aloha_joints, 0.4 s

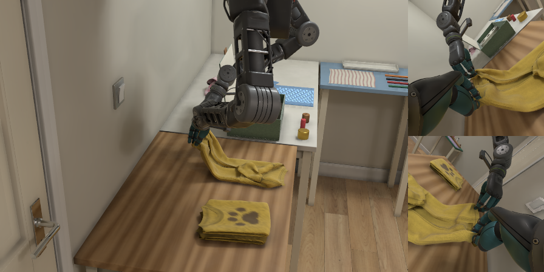R joints -42 20 -23 116 39 -34 -79, 199 -68 134, 30 6 -95, 21 97 13, 0, tips 16 50 120, 24 58 126, 4 56 125, -13 51 122. L joints -18 45 -51 115 26 -23 -41, 202 66 136, 29 -10 -95, -9 99 -14, 0, tips 14 -47 121, 23 -56 126, 3 -56 125, -12 -50 122. Torso joints 634. Base. Camera -72 1683 965, 14 -89 -44, -99 -16 2
[-0.314, 0.783, -0.894, 2.012, 0.451, -0.393, -0.719, 0.00, 0.014, -0.047, 0.121, 0.023, -0.056, 0.126, 0.003, -0.056, 0.125, -0.012, -0.050, 0.122, -0.728, 0.346, -0.396, 2.018, 0.679, -0.589, -1.373, 0.00, 0.016, 0.050, 0.120, 0.024, 0.058, 0.126, 0.004, 0.056, 0.125, -0.013, 0.051, 0.122, 0.634, 0.000, 0.000, 0.000]

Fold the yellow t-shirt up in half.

[-0.617, 0.774, -0.761, 2.117, 0.174, -0.299, -0.710, 0.00, 0.020, -0.075, 0.105, 0.019, -0.033, 0.114, 0.005, -0.045, 0.119, -0.012, -0.050, 0.122, -0.928, 0.397, -0.423, 2.107, 0.635, -0.384, -1.465, 0.00, 0.020, 0.074, 0.105, 0.019, 0.035, 0.115, 0.004, 0.044, 0.119, -0.013, 0.050, 0.122, 0.633, 0.000, 0.000, 0.000]
